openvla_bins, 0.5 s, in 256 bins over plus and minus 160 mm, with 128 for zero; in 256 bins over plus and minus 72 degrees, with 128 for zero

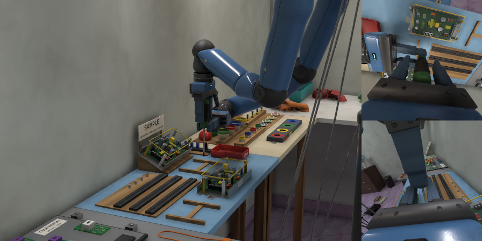R 81 20 1844, -42 28 -86, -91 -9 41, 26. L 78 -13 1833, 1 97 24, -42 22 -88, 60. Base. Camera 650, -1 -97 -24

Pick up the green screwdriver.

128 128 128 128 128 128 1 128 128 128 128 128 128 53 128 128 128
